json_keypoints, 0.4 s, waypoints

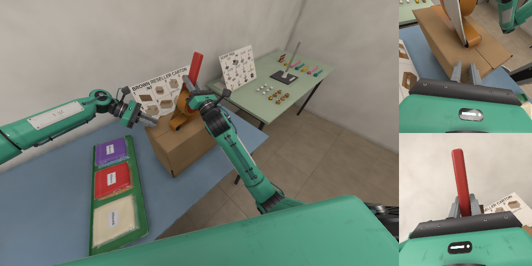R 654 -82 410, 85 34 40, 49 -79 -37, 22. L 618 91 243, -15 -82 -56, -98 19 -1, 20. Base. Head -11 49. Camera 130 -15 698, 65 -13 -75, -20 -98 0
{"right": {"points": [551.6, -122.5, 361.4, 643.6, -65.6, 417.4, 664.0, -98.9, 401.8]}, "left": {"points": [636.6, 188.4, 310.3, 598.6, 94.3, 243.3, 637.6, 86.8, 243.5]}, "base": [0.0, 0.0, 0.000], "head": [-0.200, 0.849]}

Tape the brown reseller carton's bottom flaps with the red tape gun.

{"right": {"points": [532.4, -88.7, 356.9, 629.2, -39.5, 408.9, 639.0, -55.4, 401.9]}, "left": {"points": [636.3, 187.3, 304.9, 598.3, 94.1, 236.7, 637.3, 86.7, 236.7]}, "base": [0.1, 0.0, 0.000]}
